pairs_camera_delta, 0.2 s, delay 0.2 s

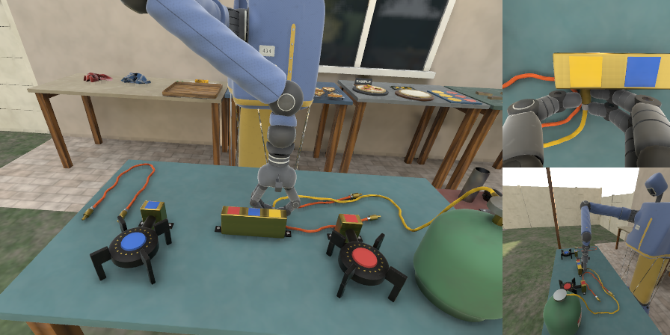R 68 145 810, -5 89 45, -99 -9 7, 9, tips 0 -18 158, 15 14 160, -15 14 160. Base. Camera 575, 4 -86 -51

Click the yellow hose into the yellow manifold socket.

position x=-1 y=+5 z=-11 rotation rx=-0.2 ry=+0.0 rz=+0.0 grip=-9 thumb thumb_x=+0 thumb_y=+21 thumb_z=-13 index index_x=+0 index_y=-19 index_z=-11 middle middle_x=+0 middle_y=-18 middle_z=-11 | base forward=+0 left=+0 turn_left=+0.0
